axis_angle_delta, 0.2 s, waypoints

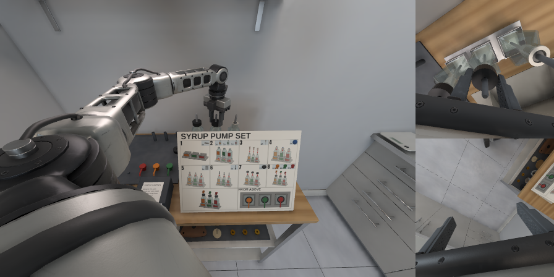R 371 -284 432, 0 0 -100, 0 100 0, 110. L 523 419 188, 1 0 -100, 7 -100 0, 42. Base. Head 44 40. Camera 101 60 542, 55 54 -64, 70 -71 0

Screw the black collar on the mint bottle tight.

right position: 0.0 0.0 0.0
left position: 0.0 0.0 -0.1; gripper: 5.7
base: 0.0 0.0 0.0
head: -0.2 0.0
